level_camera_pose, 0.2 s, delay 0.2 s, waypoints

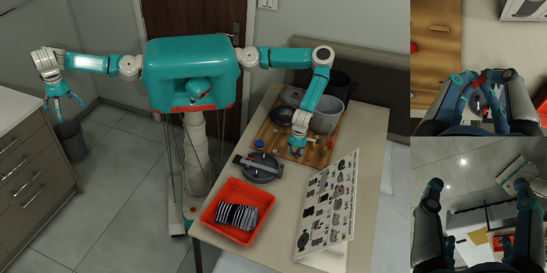R -569 789 994, 0 100 0, 100 0 8, 126, tips 0 -73 123, 72 0 123, 0 72 123, -72 0 123. L 374 1134 1040, 0 100 -1, 42 -1 -91, 25, tips 0 18 123, 10 0 124, 0 -21 123, -11 0 123. Base. Camera 1239, -2 70 72, 100 3 0
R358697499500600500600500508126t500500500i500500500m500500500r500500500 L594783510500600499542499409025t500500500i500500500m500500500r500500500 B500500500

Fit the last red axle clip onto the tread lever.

R358697498 L569784510499600500563501423010t500494497i489500494m500509497r509500495 B499500500
